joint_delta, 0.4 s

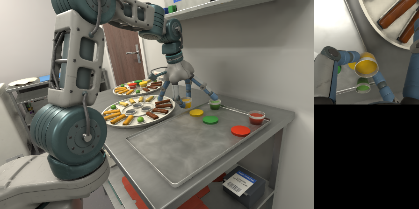R joints 34 -53 17 96 7 57 -12, 619 27 66, 19 0 -98, 89 43 17, 43, tips 0 -31 157, 114 0 146, 0 30 158, -115 0 146. Torso joints 468. Base. Camera 187 -472 320, 48 80 -37, 82 -56 -14

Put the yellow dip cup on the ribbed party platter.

R445424451566524488556485t500502499i500500500m500497499r500500500 B500500500
